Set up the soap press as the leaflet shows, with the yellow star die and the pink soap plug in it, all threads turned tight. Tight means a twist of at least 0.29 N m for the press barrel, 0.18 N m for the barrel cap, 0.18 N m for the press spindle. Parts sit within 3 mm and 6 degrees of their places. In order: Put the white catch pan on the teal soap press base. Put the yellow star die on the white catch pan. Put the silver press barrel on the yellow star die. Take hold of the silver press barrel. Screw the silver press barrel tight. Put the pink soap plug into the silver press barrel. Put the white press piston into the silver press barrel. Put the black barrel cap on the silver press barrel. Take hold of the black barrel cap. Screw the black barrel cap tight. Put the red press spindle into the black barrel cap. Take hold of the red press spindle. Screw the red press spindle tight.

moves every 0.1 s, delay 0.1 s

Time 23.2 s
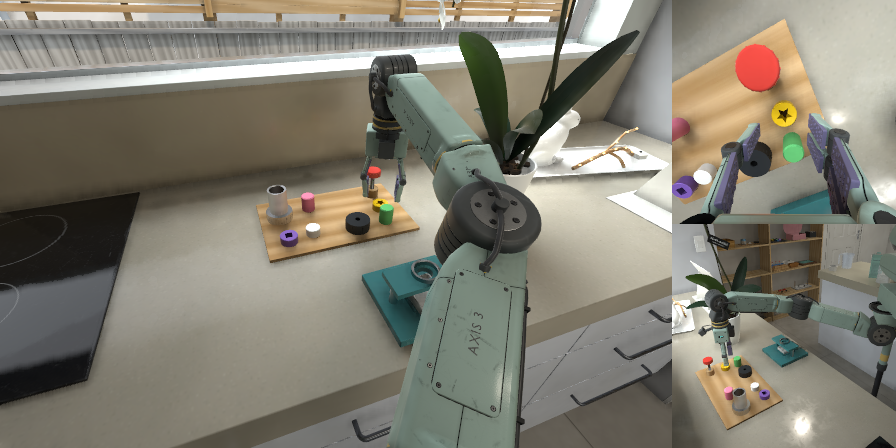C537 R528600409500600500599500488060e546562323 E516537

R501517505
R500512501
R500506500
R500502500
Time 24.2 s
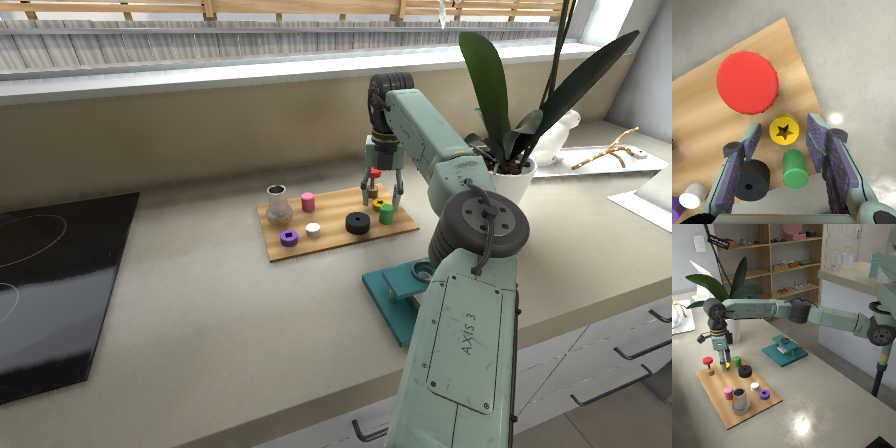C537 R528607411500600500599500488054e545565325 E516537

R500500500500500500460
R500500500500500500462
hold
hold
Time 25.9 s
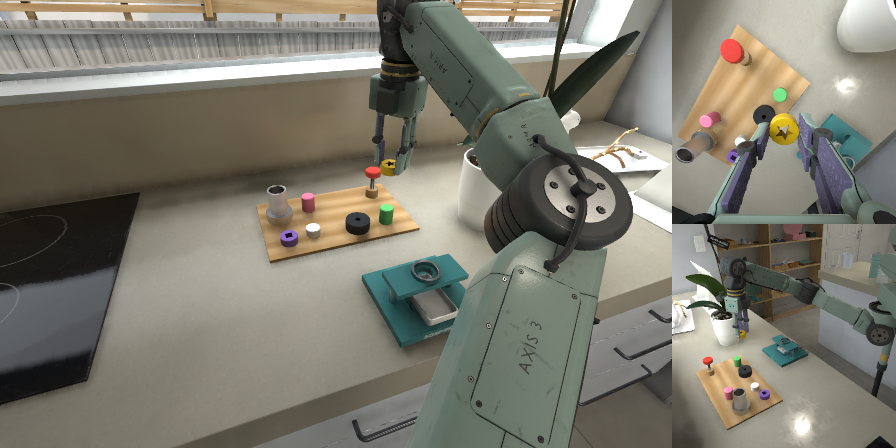C537 R528570389500600501579501439036e555548313 E516537

R499502455499530501500e531487464
R500507454499530501500
R500511456499530501500
R500514456499530501500
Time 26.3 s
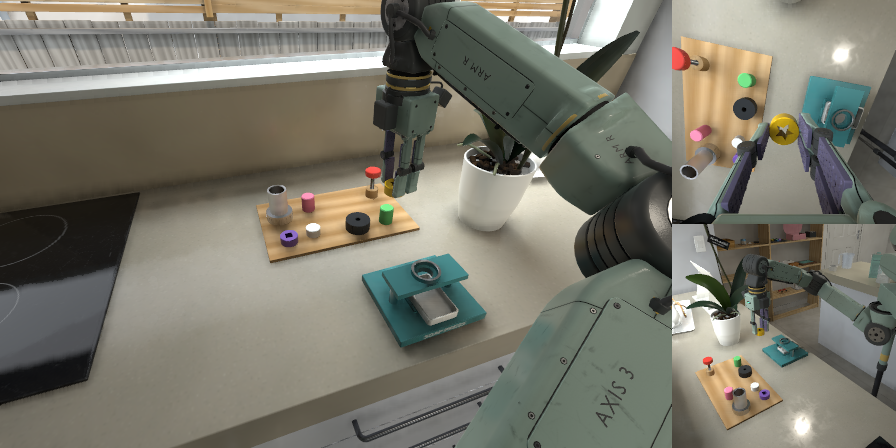C537 R528571370501600502546501411036e569544298 E516537

R499516456498530501500
R499518458499529501500e522506470
R500520462499526501500e520509473
R500520470499520501500
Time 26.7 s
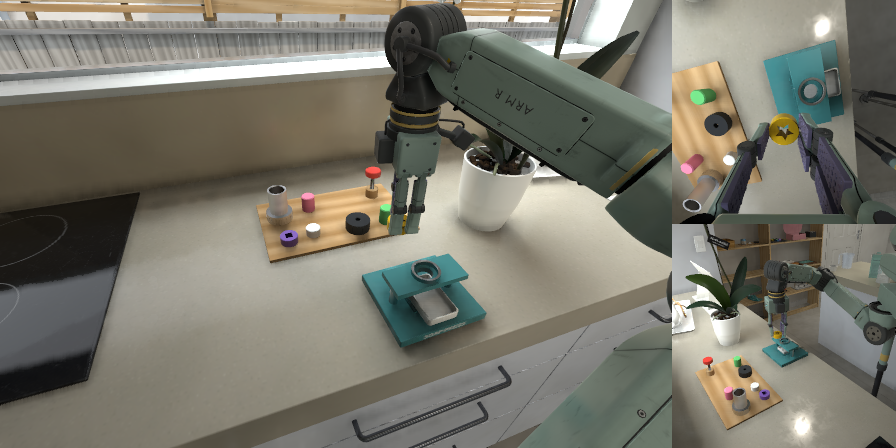C537 R528578352501600501505501400036e579544284 E516537

R500517480499514501500
R500510490
hold
hold
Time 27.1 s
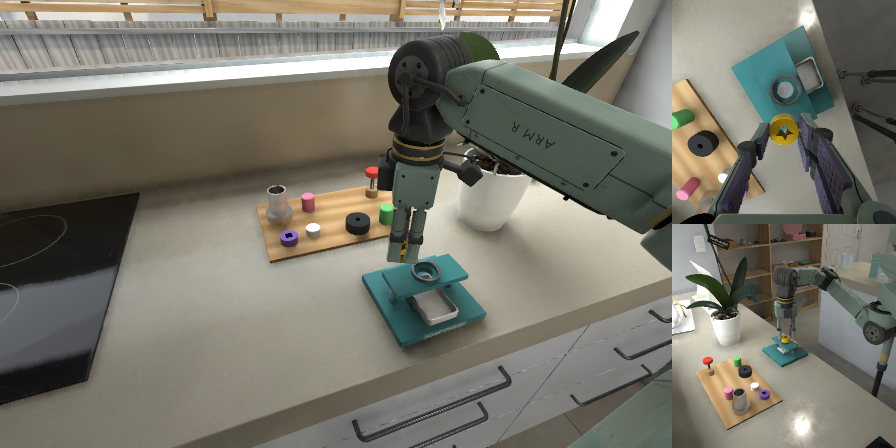C537 R528584345500600500488500401036e583546277 E516537

hold
R510500498
R520501497500501500500
R526502496
R524505496
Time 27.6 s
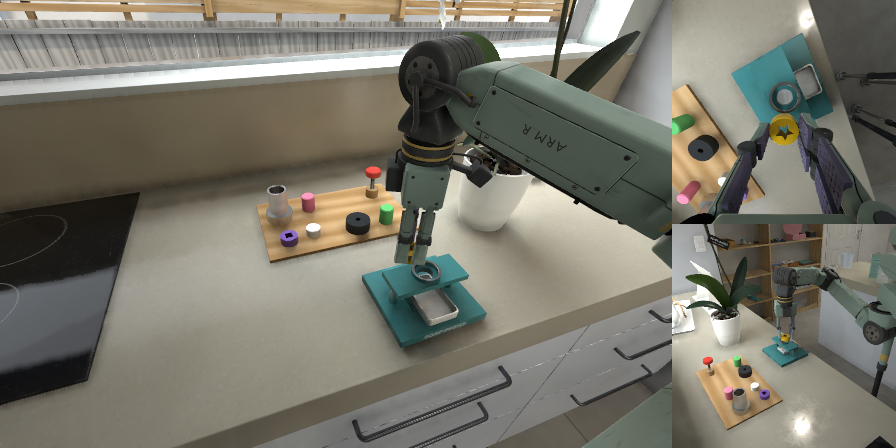C537 R532584344500600500488500401036e585547274 E516537

R516510498
R507514499
R501513500
R500510500
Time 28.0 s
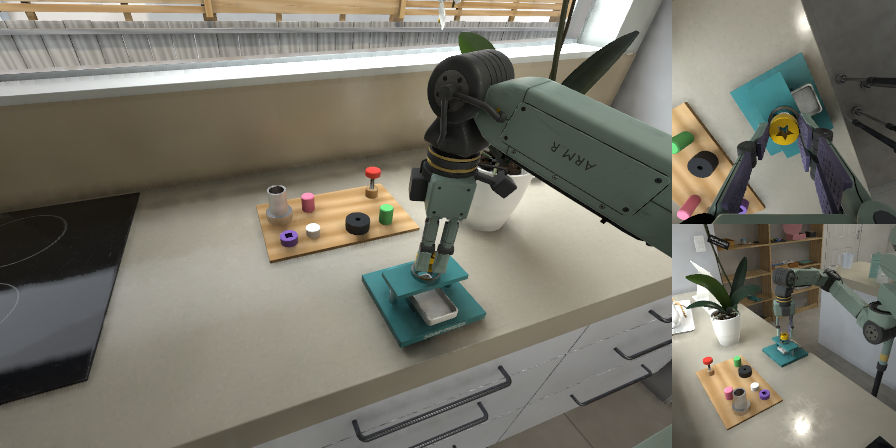C537 R539588343500600500487500401036e588550270 E516537

R500508500
R500508500
hold
hold
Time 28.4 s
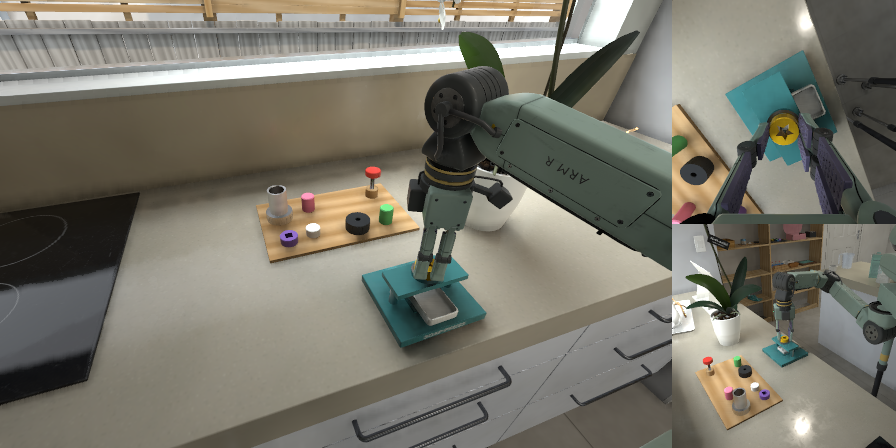C537 R539592343500600500487500401036e588551270 E516537

hold
R500500500500500500518
hold
hold
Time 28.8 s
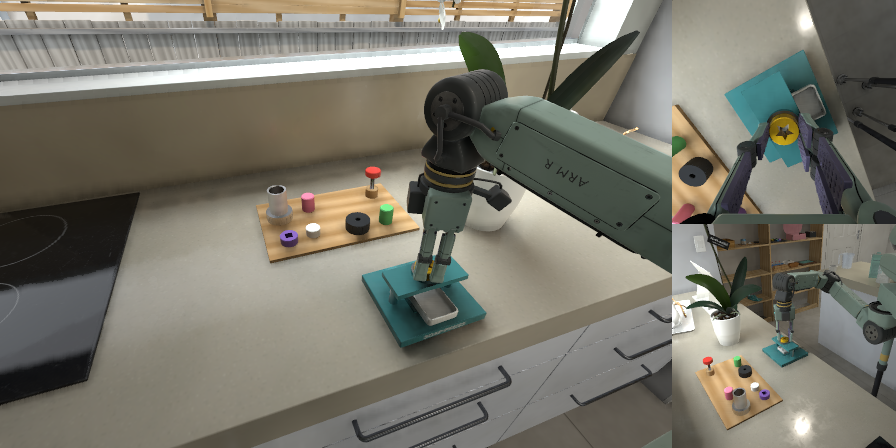C537 R539592343500600500487500401038e588551270 E516537

hold
hold
hold
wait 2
R500490500500500500510
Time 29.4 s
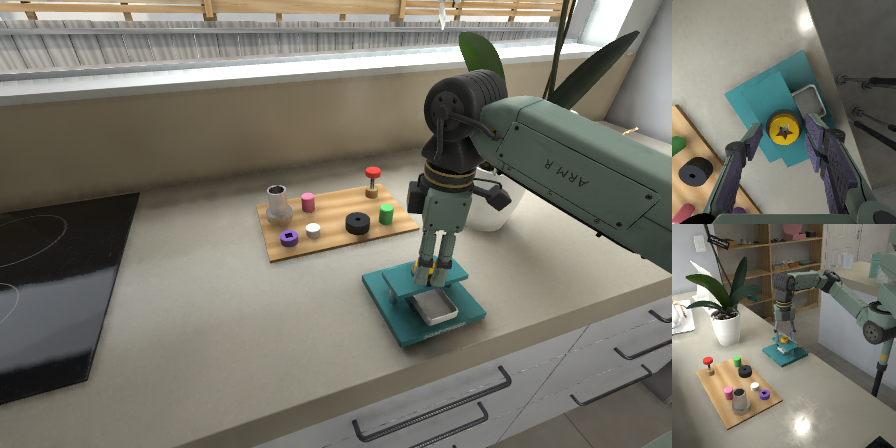C537 R539592343500600500487500401054e588551270 E516537

R499480501501499500500e497494502
R495478505506496498500
R490484509511492496500
R484487514517488493500
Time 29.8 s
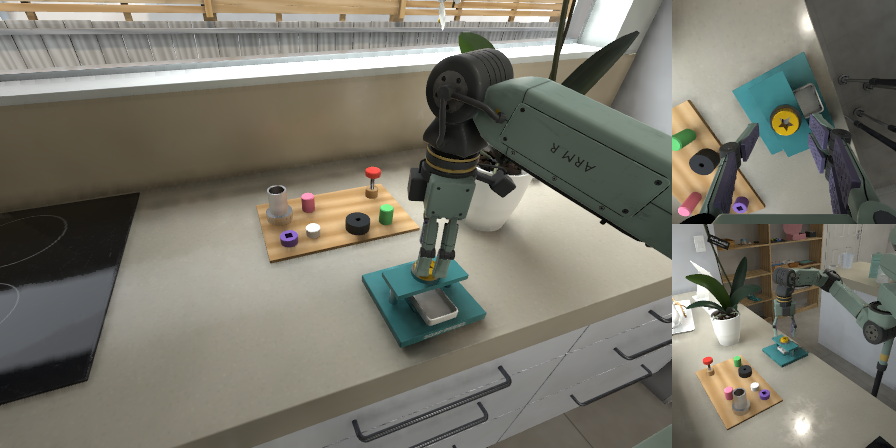C537 R538586344501600504490504401064e587549270 E516537

R479488519522485491500
R476490521524483490500
R474492522525482490500
R472493523524481489500e501505504
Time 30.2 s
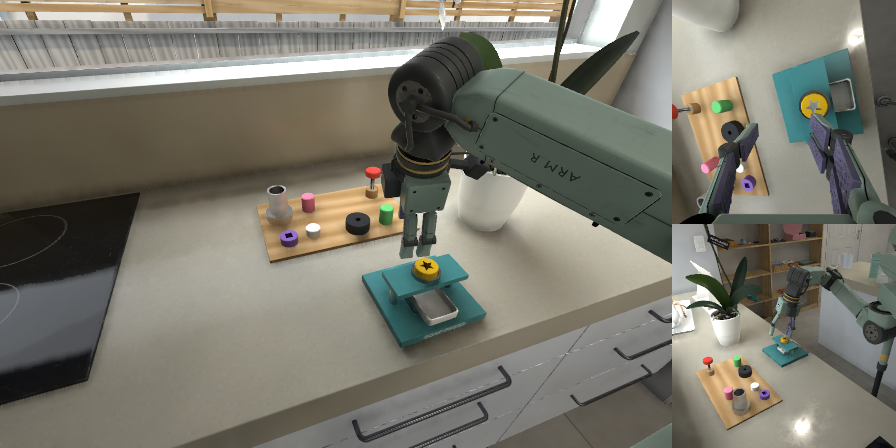C537 R530581351509594533512532406064e587547270 E516537

R471493524523480488500
R469494526521480488500
R465495527519479487500e495504518
R462496529513478486500e492513533
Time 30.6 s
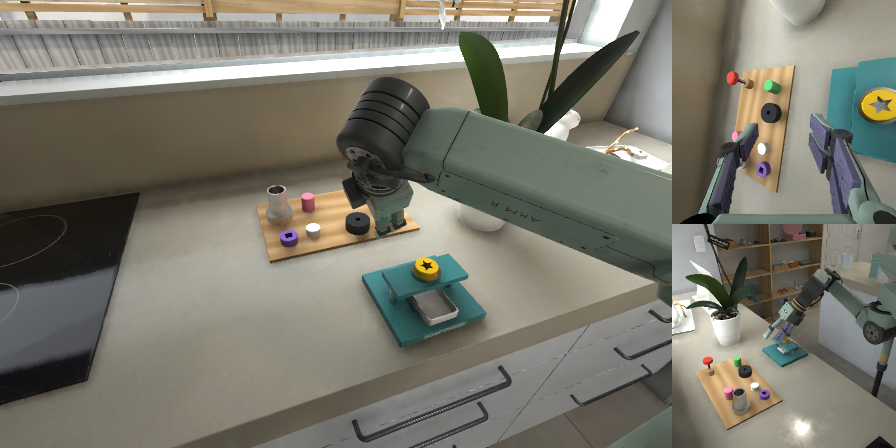C537 R518578361509576565544555429064e586548273 E516537

R459497532508476485500e487513540
R459500532500476485500
R459500530493477485500e474500543
R462501527486478487500e467504548
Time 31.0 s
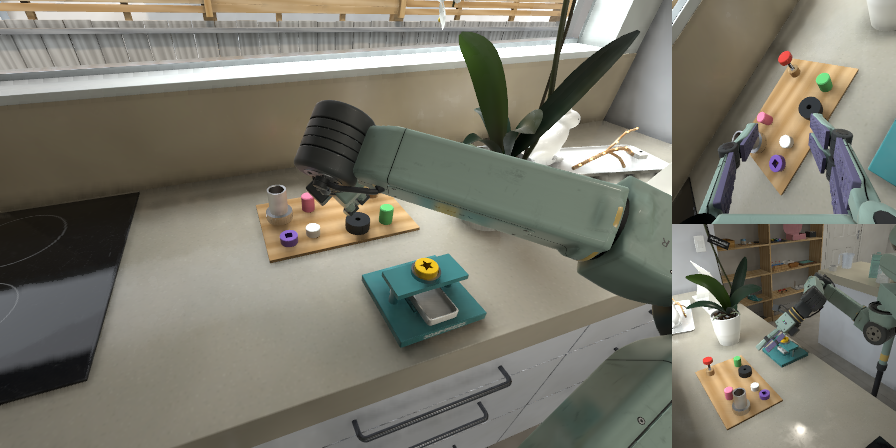C537 R501577374500567575575549456064e580551287 E516537

R465503526481479488500e462501546
R469503523479480489500e457494541
R471502520477481489500e452493539
R473504518476482490500
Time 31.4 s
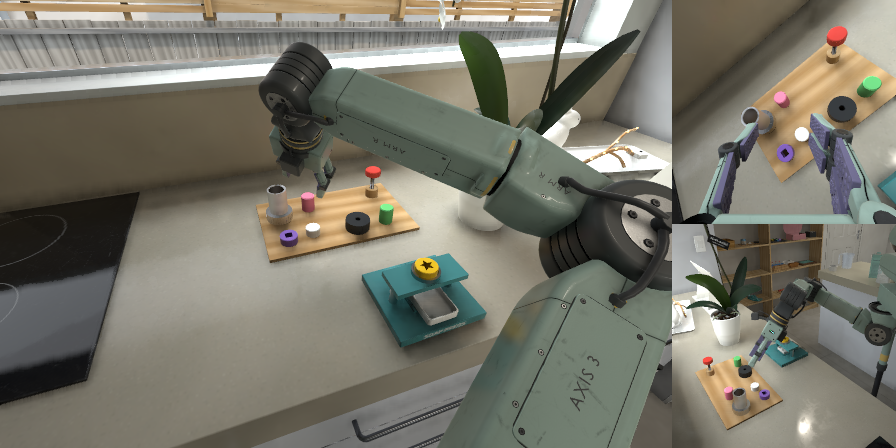C537 R486577385494584554593524473064e564550307 E516537

R474505518475482491500
R476505517476483493500
R478505515478484494500
R485507511484488495500
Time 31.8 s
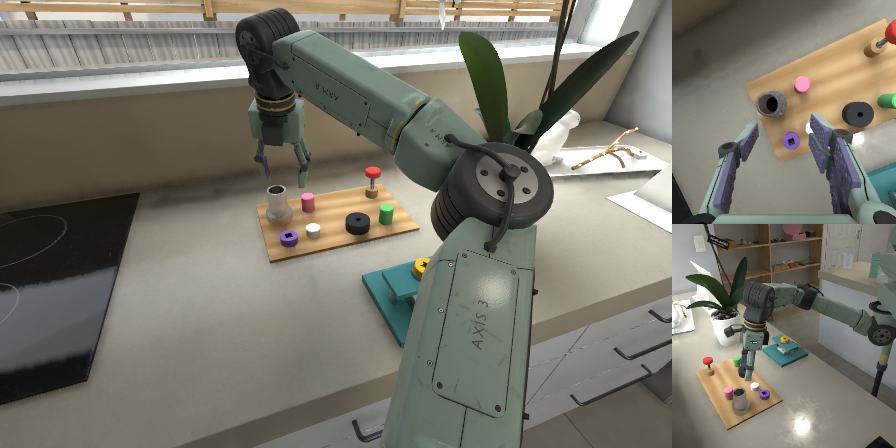C537 R474579393496598518600505494064e538549322 E516537

R490507507489492496500
R496504504495497498500
hold
hold
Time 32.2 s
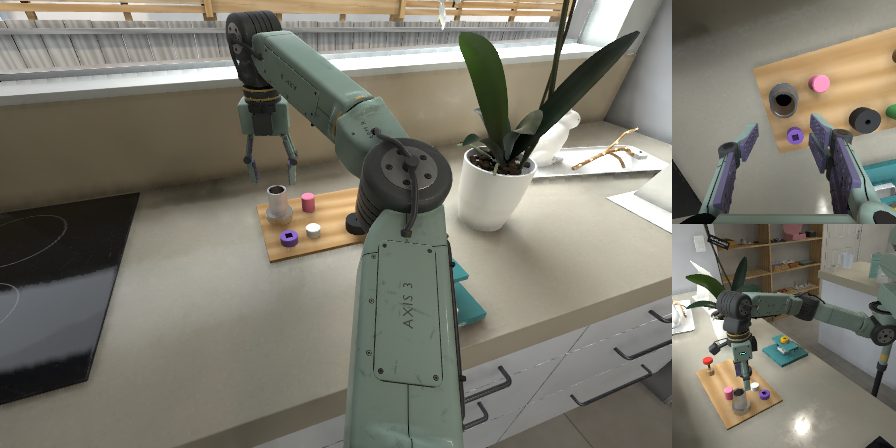C537 R469582396500600500600500507064e520551327 E516537

hold
R499508507500500500500
R498517513
R498525514
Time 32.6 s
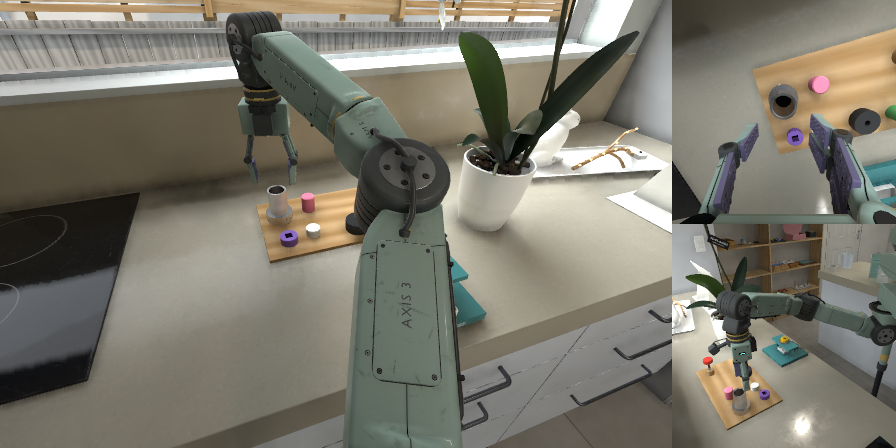C537 R469583397500600500600500507064e519551328 E516537

R499528511
R499523506
R499517502
R500512501
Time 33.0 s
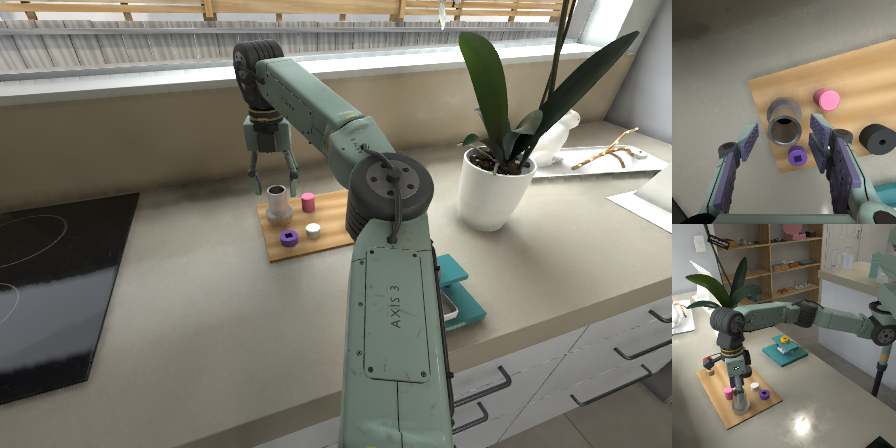C537 R469593401500600499600500507064e518557330 E516537

R501511500
R501507500
hold
hold
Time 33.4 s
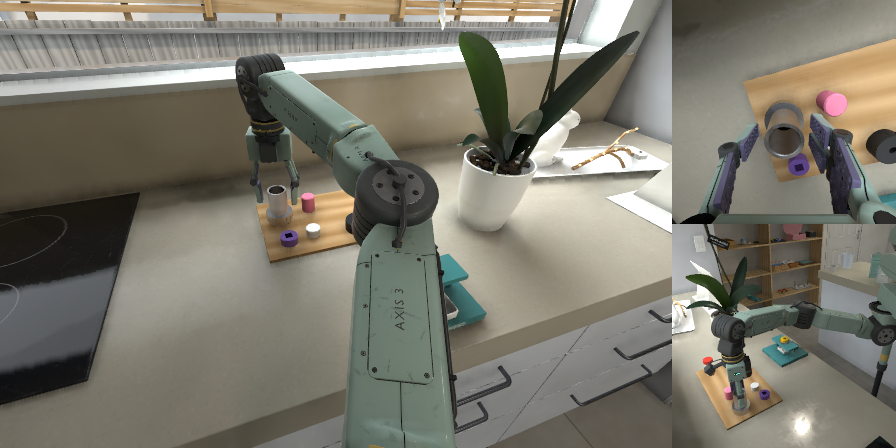C537 R469598402500600500600500507064e520559330 E516537

R500500500500500500460
R500500500500500500460
R500500500500500500460
R500500500500500500460
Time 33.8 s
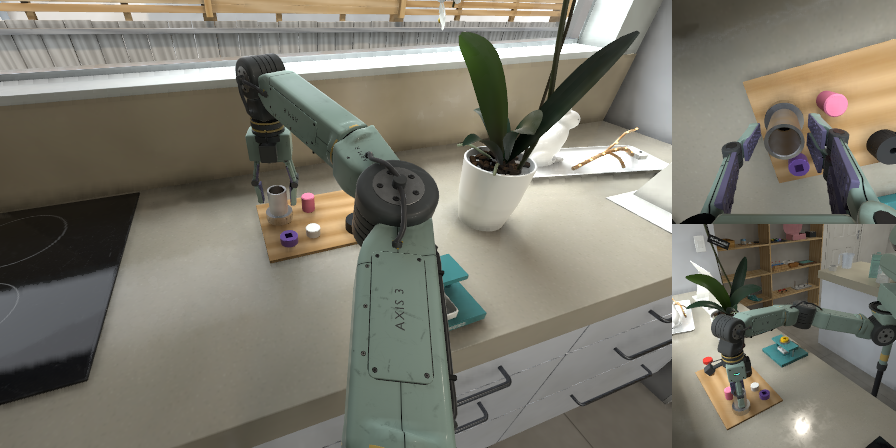C537 R469598402500600500600500507055e520559330 E516537

R500500500500500500460
R500500500500500500460
R500500500500500500490
R500500500500500500490
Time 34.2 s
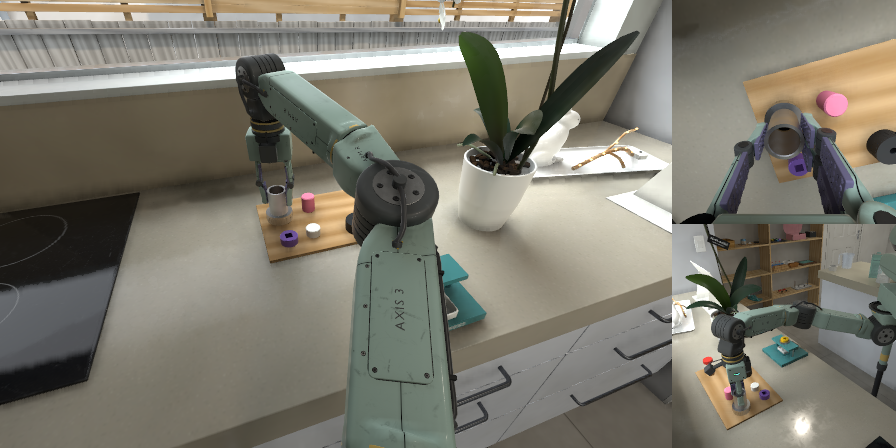C537 R469598402500600500600500507041e520559330 E516537

R500500500500500500490
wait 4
R501491498
R505481494500501500500
R515475484500504500500
R525474473500507500500
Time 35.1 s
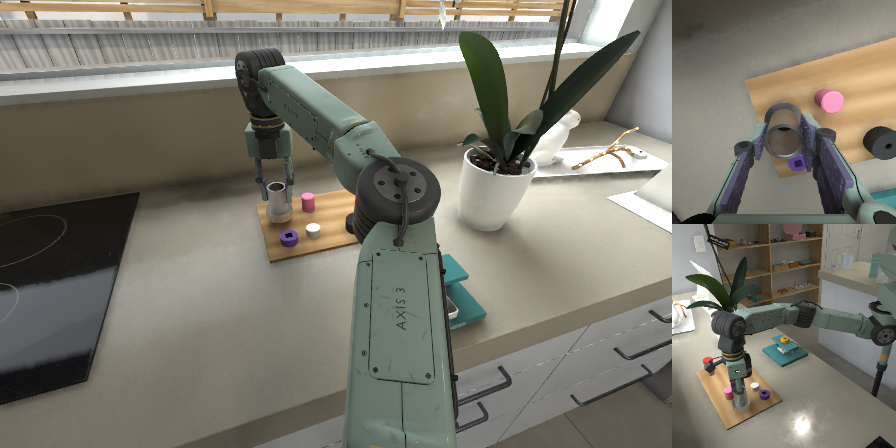C537 R470594400500600500600500506040e520557329 E516537

R535476463500509500500
R540478456499510500500
R543481454499511500500e556485469
R543483453499511500500
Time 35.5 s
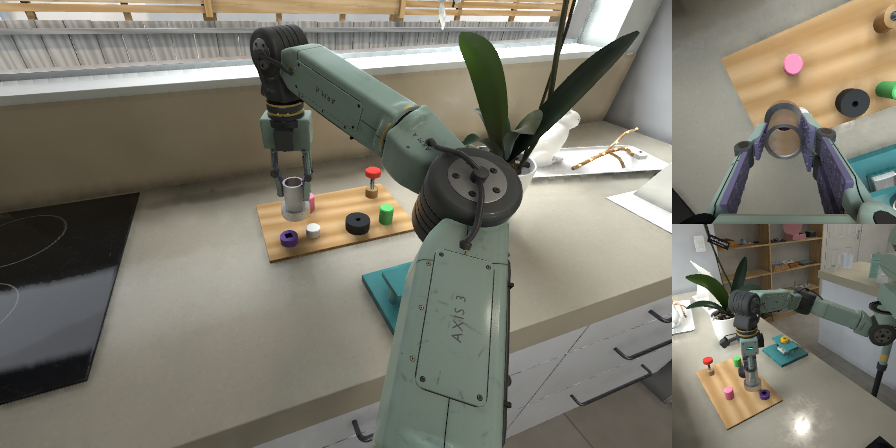C537 R483584386500600501600500494040e540551322 E516537

R543485453499511500500
R543486453498511500500
R543487453498511500500
R544488452499511500500
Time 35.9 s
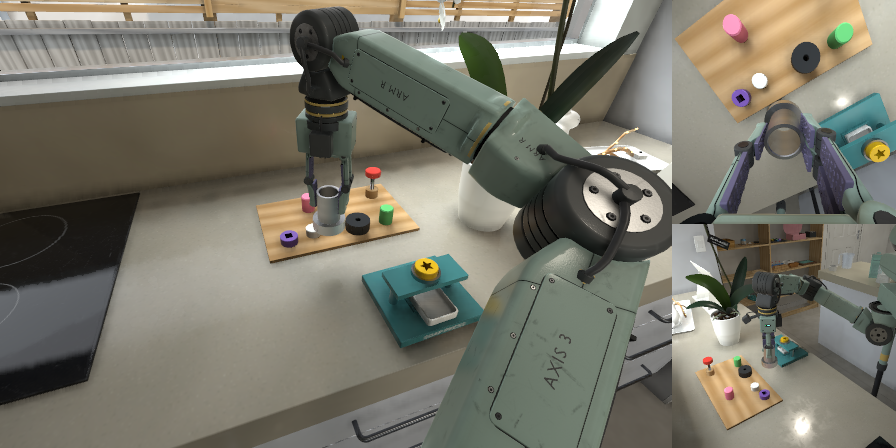C537 R501578367500600501598500478040e562546306 E516537

R544490452499511500500
R543491453499511500500
R542493454498511500500e530505452
R538495458498510500500e525508456
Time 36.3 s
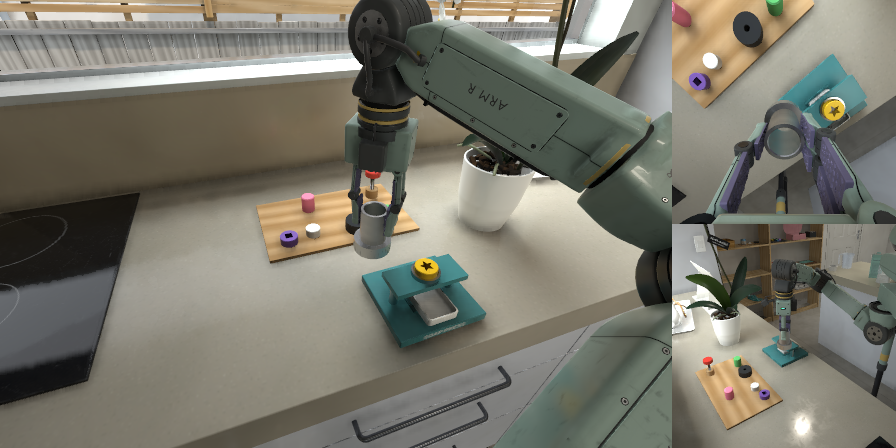C537 R519574347500600501593500463040e578545286 E516537

R529499469499508500500
R520502478499505500500
R510502489499502500500
hold
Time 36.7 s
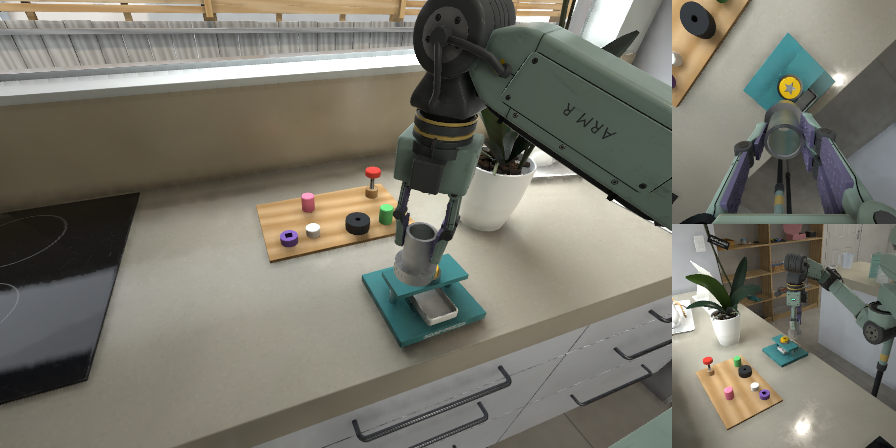C537 R532573333500600501588500452040e587548270 E516537

hold
R500500500
R501500501
R506500510e498497501
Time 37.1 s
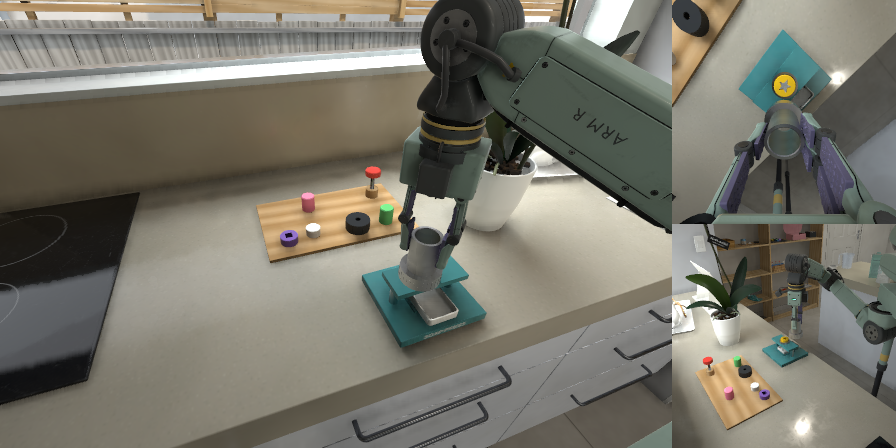C537 R533573332500600500588500452040e587548269 E516537

R512500520e495489500
R515503526e494489503
R515505524e497498507
R509510516
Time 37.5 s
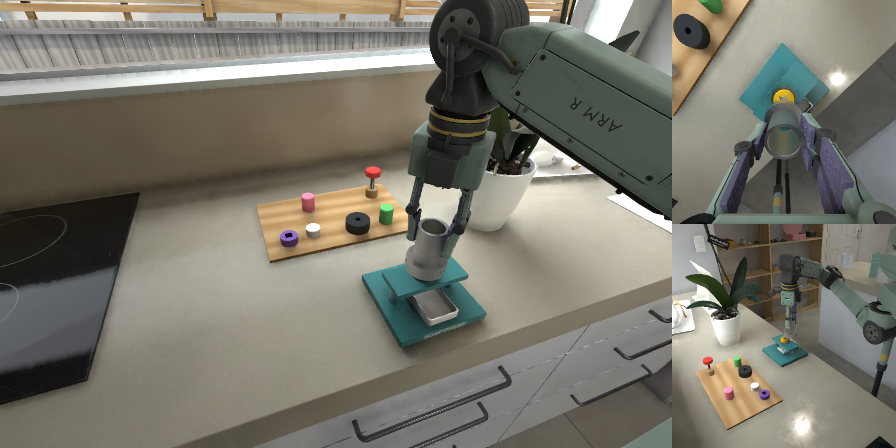C537 R537574339500600499588500452040e585545270 E516537

R503513506
R500512500
R500510499
R501510500
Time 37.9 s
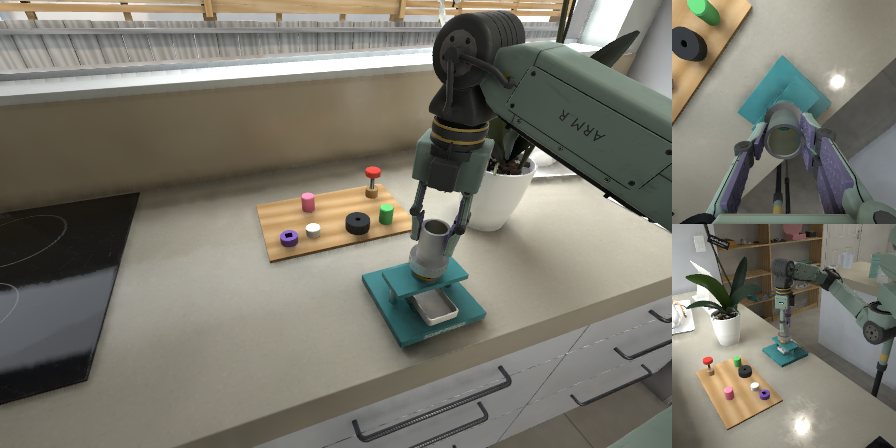C537 R539579343500600500588500452040e586547272 E516537

R501509500500501500500
R500505500
hold
hold
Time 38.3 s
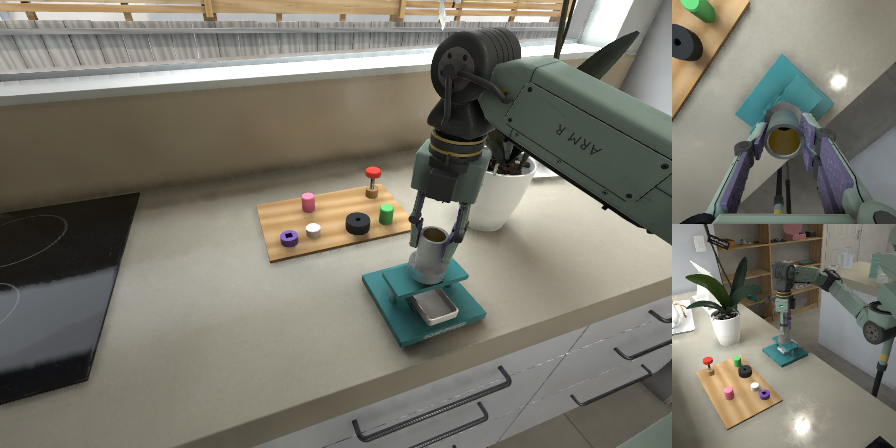C537 R539582343500600500587500451040e587549272 E516537

R500502500500520500500
R500502500500540500500
R500502500500548500500
R500501500500549500500e496488494
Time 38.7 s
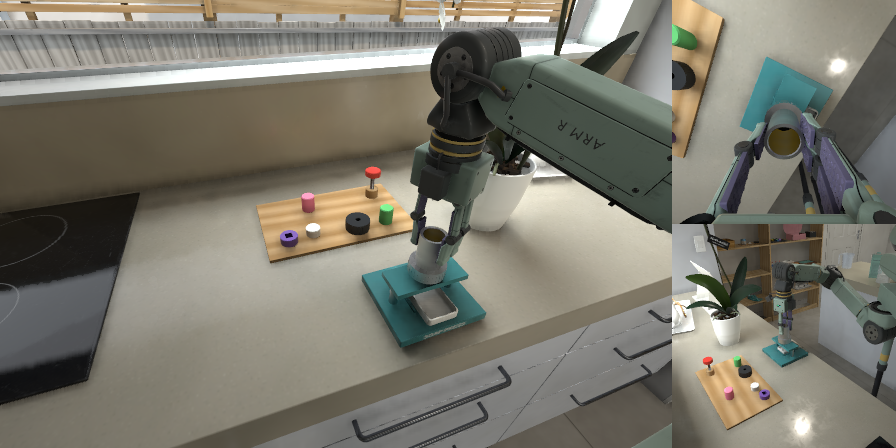C537 R539582343500600500564500423041e586545270 E516537

R500501500500549500500e498495498
R500501500500549500500e500502502
R500500501500548500500e498497499
R500500501500549500500e496491496
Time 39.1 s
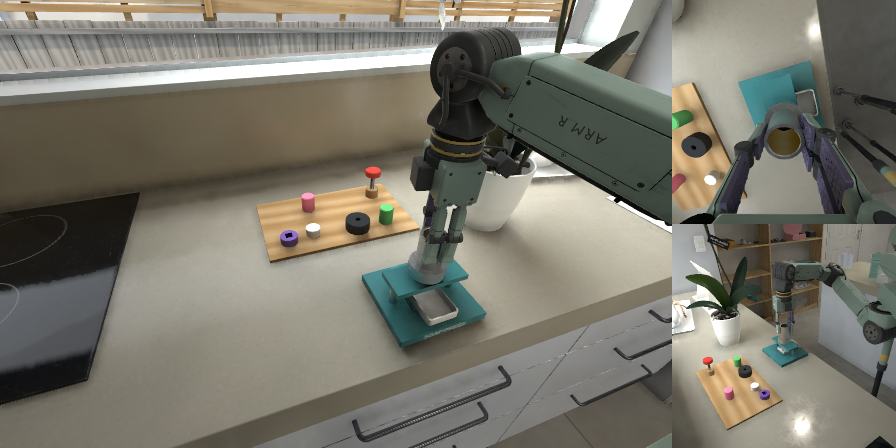C537 R539582343500600500499500400040e585542268 E516537

R500500501500549500500e498494498
R500500501500545500500
R500500501500530500500
hold
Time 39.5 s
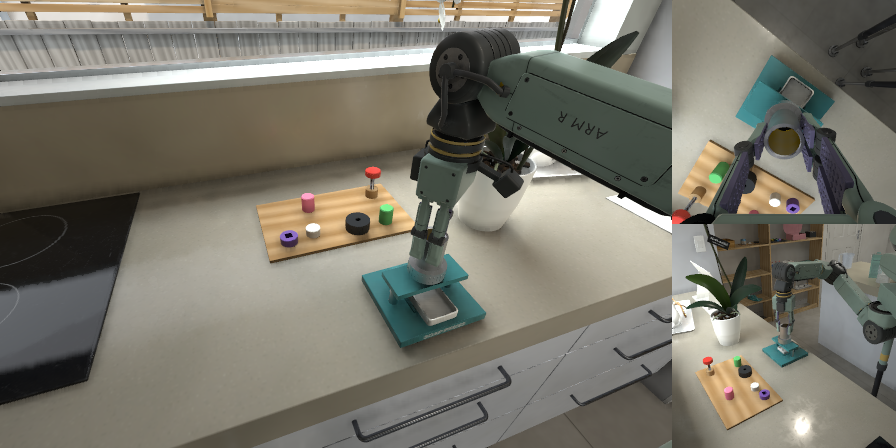C537 R539582343500600500437500422040e583539267 E516537

hold
hold
R500500501501500500512
hold
hold
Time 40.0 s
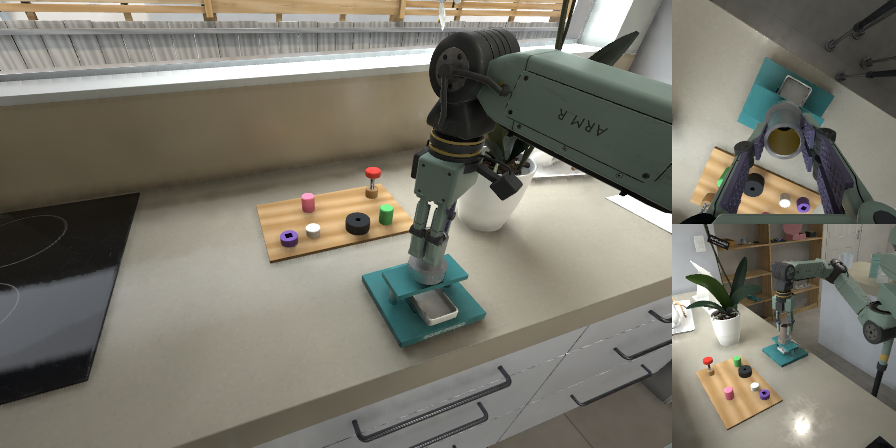C537 R539582343500600500433500425041e583537266 E516537

hold
hold
hold
R500500500500487500500
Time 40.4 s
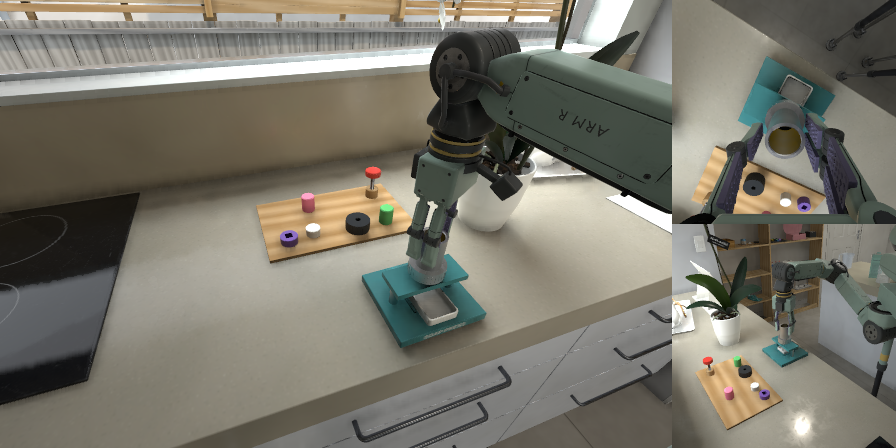C537 R539582343500600500433501425053e583537266 E516537

R500500500499465500500e508519510
R500500500499449500500
R500500501500443500500
R499500500500443500500
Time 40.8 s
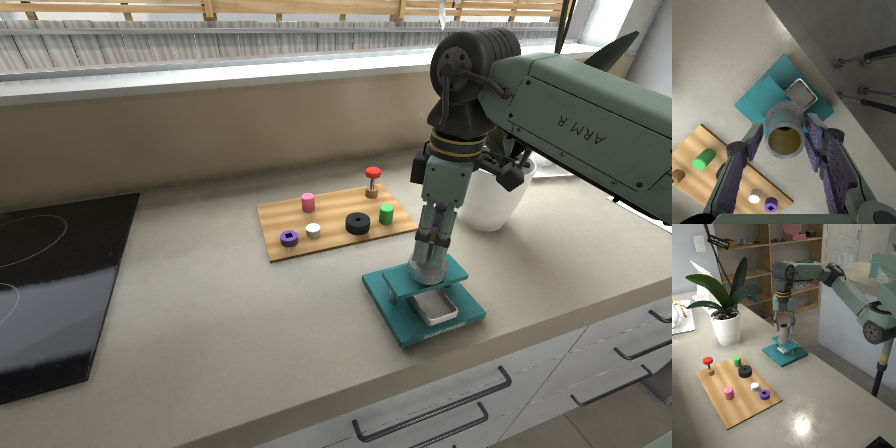C537 R539582343500600500471500404053e585544269 E516537

R499500500500444500500e504515508
R500501500500444500500e501508506
R500501500500442500500e500501501
R500500500500444500500e499498500
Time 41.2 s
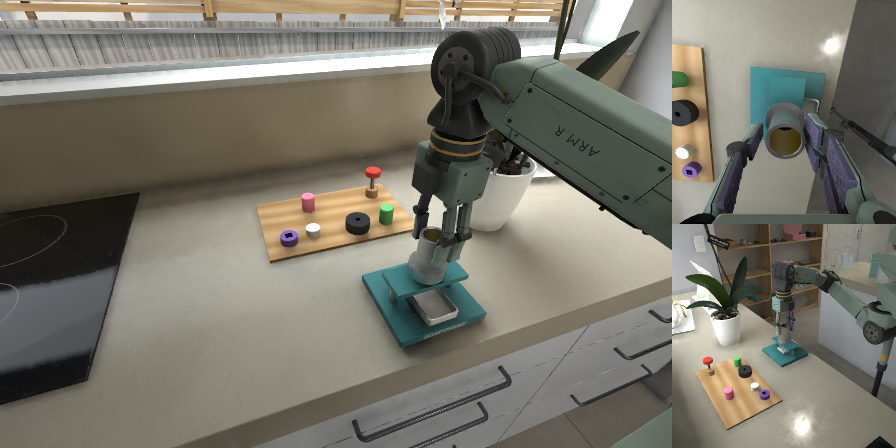C537 R539582343500600500552500415053e587550272 E516537

R500499500500444500500e500500500
R500500500500443500500e499498500
R500500500500443500500e500501501
R500500499500443500500e500500500
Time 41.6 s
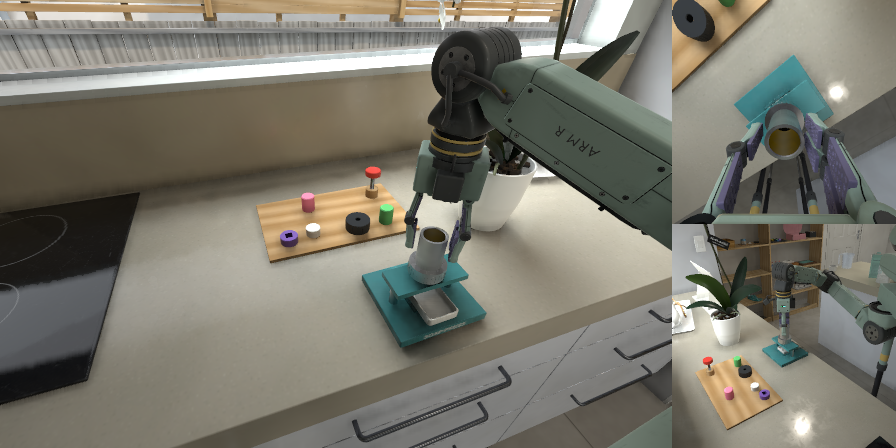C537 R539582344500600500598500480053e587550272 E516537

R500500500500443500500e500500500
R500500500500443500500e500499499
R500500500500443500500e499498499
R500500500500443500500e500501501
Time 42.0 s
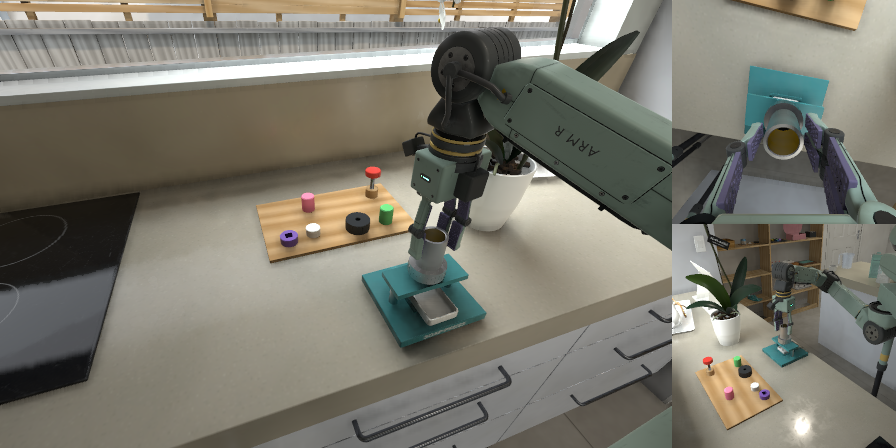C537 R539582343500600500581500559053e587550272 E516537

R500500500500444500500e500499500
R500500500500444500500e500499500
R500500500500444500500e500500500
R500500500500444500500e500499498
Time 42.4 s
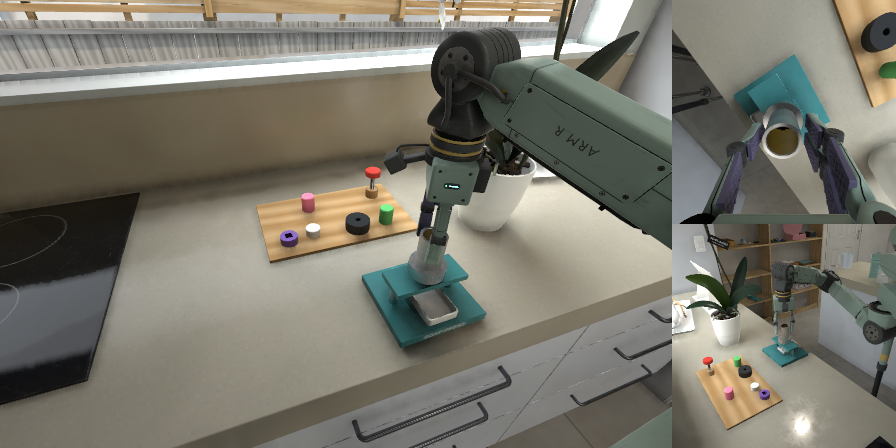C537 R539582343500600500510500600053e587550272 E516537

R500500500500443500500e500501501
R500500500500442500500e500499500
R500501500500443500500e500500500
R500500500500442499500e500500500
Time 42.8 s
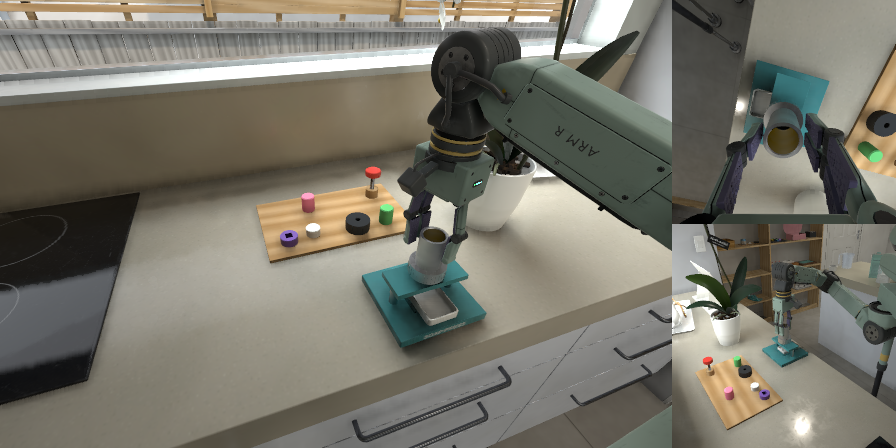C537 R539582343499600500434500575053e587550272 E516537

R500500500500443500500e500503502
R500500500500444500500e500503503
R500500500500443500500
R500500500500456500500e502512508
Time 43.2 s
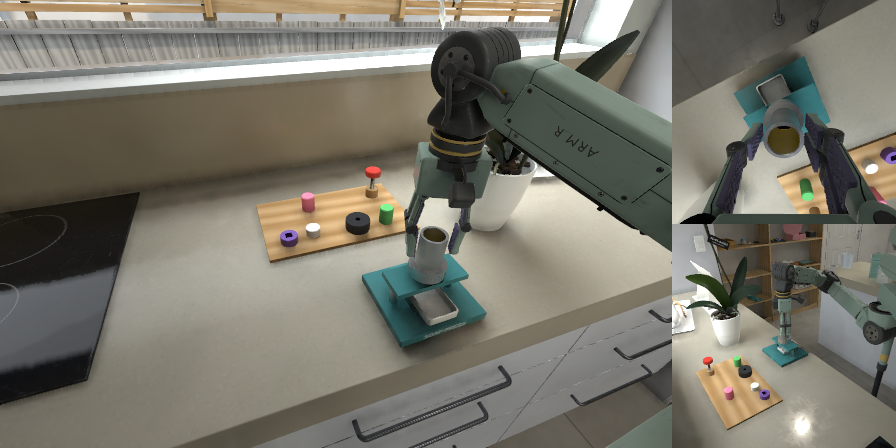C537 R539582343500600500400500500053e587551273 E516537

R500501500500478500500
R500500500500494499500
hold
R500500500500500500460
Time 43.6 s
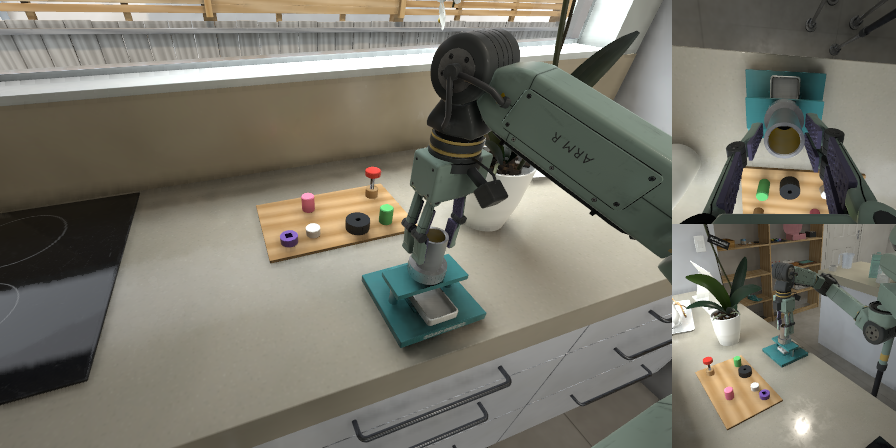C537 R539582343500600500408500460053e588554275 E516537

R501500500500501500460
R501500500500501500460
R500500500500500500460
R500500500500500500460
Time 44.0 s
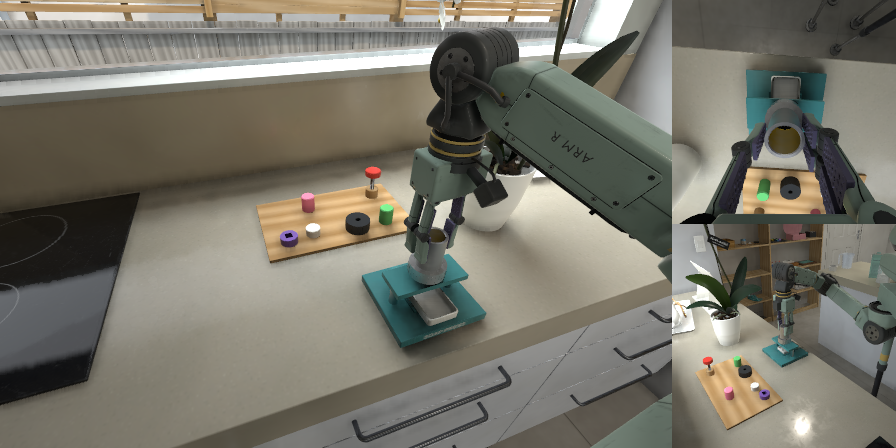C537 R539582343500600500408500461041e588554275 E516537

hold
hold
hold
R500500500500523500500
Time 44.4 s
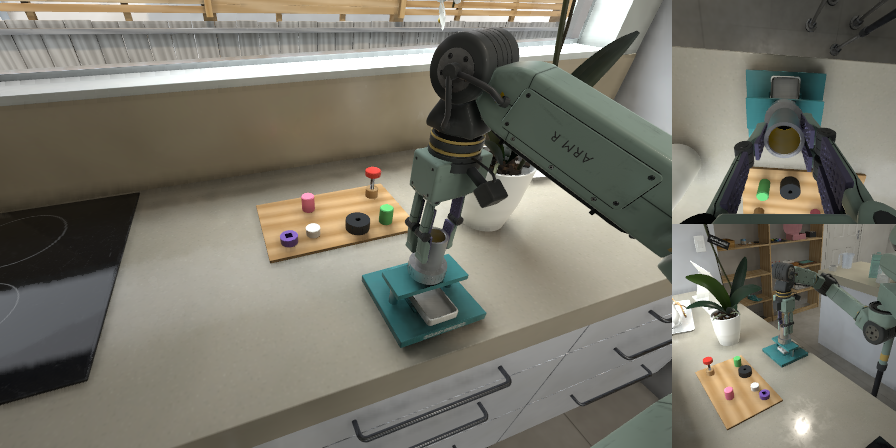C537 R539582343500600500408500461040e588554275 E516537

R500500500500546500500
R500500500500556500500
R500500500500556500500e493474486
R500500500500557500500
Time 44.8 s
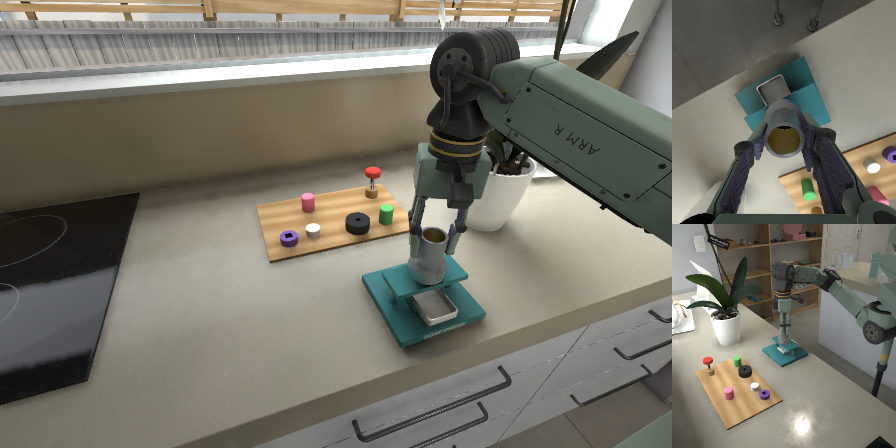C537 R539582343500600500403500522040e587549272 E516537

R500500500500557500500e495486493
R500500500500556500500e498495497
R499500501500556500500e499499500
R499500501500556499500e501503502
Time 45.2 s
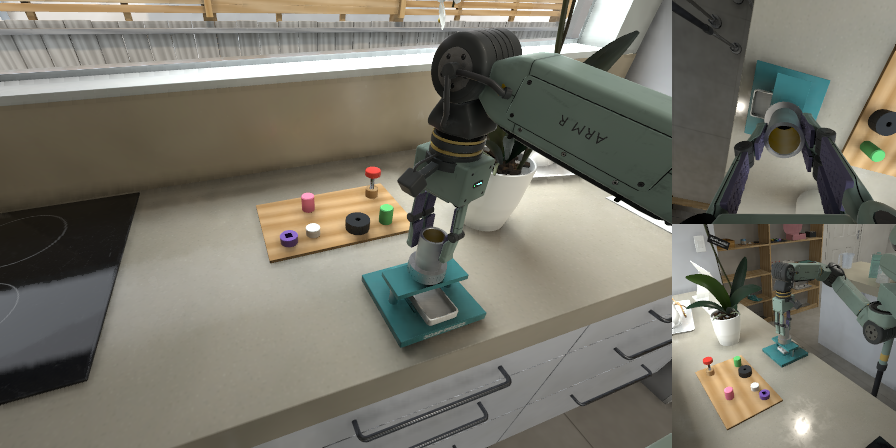C537 R539582343500600500451500587040e585542268 E516537

R499500501500556499500e500501501
R499501501500556500500e500499500
R499501501501557500500e500500500
R500501501501556500500e499498499
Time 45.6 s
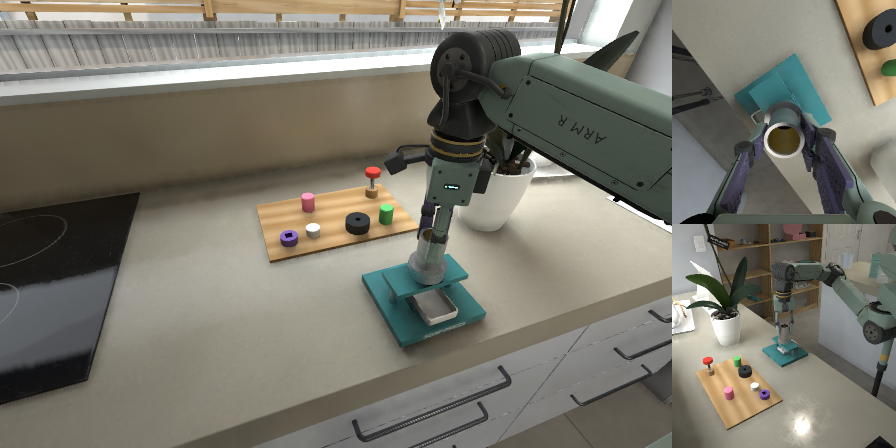C537 R539582343500600499531501595040e584542268 E516537

R500501502501556500500e500501500
R500501502501557500500e502504502
R500501502501556500500e500500500
R500501502501556500500e500500500
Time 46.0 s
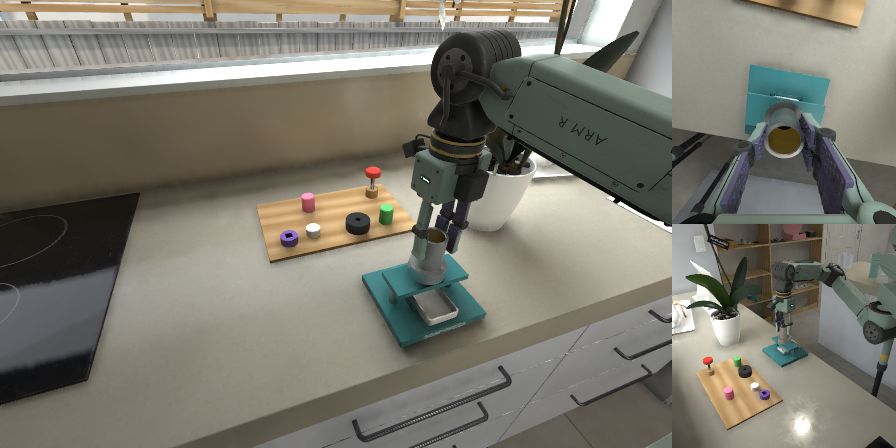C537 R539582343500600500591501542040e585542268 E516537

R500501502501557500500e499499500
R500501502500556499500e500500500
R500501502500557499500e501503502
R501501502500557499500e500501501
